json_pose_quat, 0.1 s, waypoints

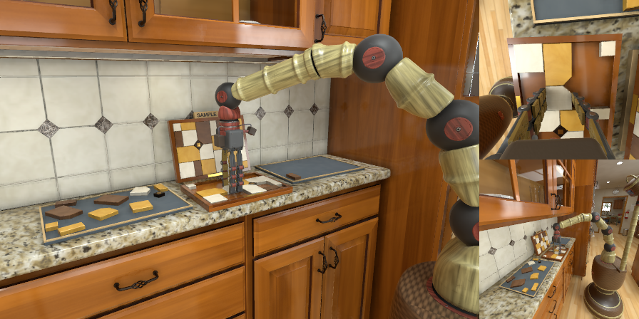R 681 117 38, 1 0 -100, 94 -33 1, 54. Base. Camera 39 847 351, 62 -75 -23, -77 -63 -2
{"arm": {"position": [0.681, 0.117, 0.038], "rotation": [0.003, 0.815, 0.580, 0.002], "gripper": 0.054}, "base": [0.000, 0.000, 0.000]}

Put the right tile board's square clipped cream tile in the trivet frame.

{"arm": {"position": [0.682, 0.117, 0.039], "rotation": [-0.001, 0.815, 0.580, 0.002], "gripper": 0.061}, "base": [0.001, 0.001, 0.000]}
